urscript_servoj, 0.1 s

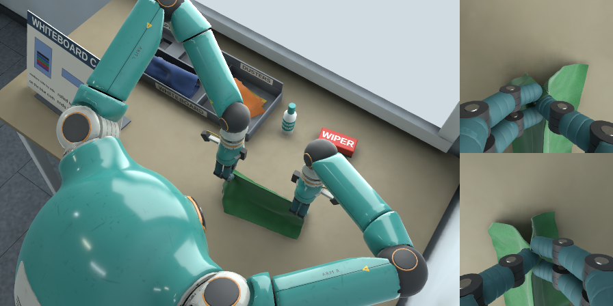R joints 108 56 -82 112 96 -83 -122, 432 -105 106, -8 -4 -100, -93 -35 8, 0, tips 0 -7 144, 12 3 145, -12 3 146. L joints 139 52 -121 128 -77 48 109, 351 94 98, -7 -2 -100, 94 34 -7, 0, tips 0 8 145, 12 -3 146, -12 -1 146. Torso joints 411. Base. Camera -79 -410 1264, 34 40 -85, 79 -62 3
servoj([1.8811, 0.9739, -1.4378, 1.9486, 1.6674, -1.4491, -2.1249]) # right
rq_move(255) # right
set_thumb([0.000, -0.007, 0.144]) # right
set_index([0.012, 0.003, 0.145]) # right
set_middle([-0.012, 0.003, 0.146]) # right
servoj([2.4293, 0.9083, -2.1111, 2.2423, -1.3355, 0.8438, 1.9111]) # left
rq_move(255) # left
set_thumb([0.000, 0.008, 0.145]) # left
set_index([0.012, -0.003, 0.146]) # left
set_middle([-0.012, -0.001, 0.146]) # left
set_torso([0.411])
set_base([0.000, 0.000, 0.0000])

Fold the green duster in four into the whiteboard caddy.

servoj([1.9243, 0.9750, -1.4339, 1.9293, 1.7431, -1.4862, -2.1244]) # right
rq_move(254) # right
set_thumb([0.000, 0.015, 0.131]) # right
set_index([0.012, -0.014, 0.136]) # right
set_middle([-0.012, -0.014, 0.136]) # right
servoj([2.4428, 0.9580, -2.0740, 2.2308, -1.2358, 0.8934, 1.8138]) # left
set_thumb([0.000, -0.017, 0.130]) # left
set_index([0.012, 0.015, 0.136]) # left
set_middle([-0.012, 0.018, 0.135]) # left
set_base([0.000, 0.000, 0.0001])
